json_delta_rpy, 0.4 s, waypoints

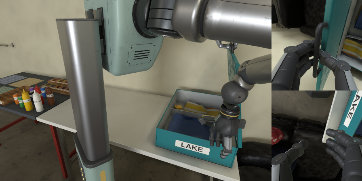R 286 -326 187, 0 -1 -100, 64 77 -1, 40, tips 0 -29 145, 23 28 147, 0 28 147, -23 28 146. L 605 -107 508, 38 -54 -75, -43 62 -66, 0, tips 0 5 144, 23 -1 144, 0 -7 148, -23 -1 144. Base. Camera -236 -579 648, 47 79 -41, 86 -51 -1

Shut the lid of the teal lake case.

{"right": {"position": {"x": -0.2, "y": 0.1, "z": 0.1}, "rotation": {"roll": 0.0, "pitch": -0.1, "yaw": 0.0}, "thumb": {"thumb_x": 0.0, "thumb_y": 0.6, "thumb_z": -0.1}, "index": {"index_x": 0.0, "index_y": 0.1, "index_z": -0.1}, "middle": {"middle_x": 0.0, "middle_y": -0.7, "middle_z": -0.1}, "ring": {"ring_x": 0.0, "ring_y": -0.7, "ring_z": -0.1}}, "left": {"position": {"x": -29.2, "y": 41.7, "z": -15.2}, "rotation": {"roll": -1.7, "pitch": -1.1, "yaw": 0.1}, "thumb": {"thumb_x": 0.0, "thumb_y": -9.4, "thumb_z": -4.6}, "index": {"index_x": 0.0, "index_y": -0.1, "index_z": 0.1}, "middle": {"middle_x": 0.0, "middle_y": 9.8, "middle_z": -4.0}, "ring": {"ring_x": 0.0, "ring_y": -0.2, "ring_z": -0.1}}, "base": {"forward": 0.1, "left": 0.0, "turn_left": 0.0}}
